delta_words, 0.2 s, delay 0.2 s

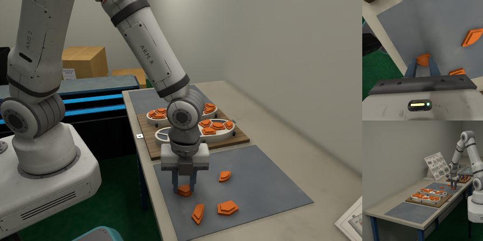R 14 447 439, 0 100 0, 100 0 4, 31. Base. Camera 456, 1 50 87, 100 -2 0

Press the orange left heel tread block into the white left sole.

R left 1 up 15 away 4 tipaway 0 close 3 B500500500
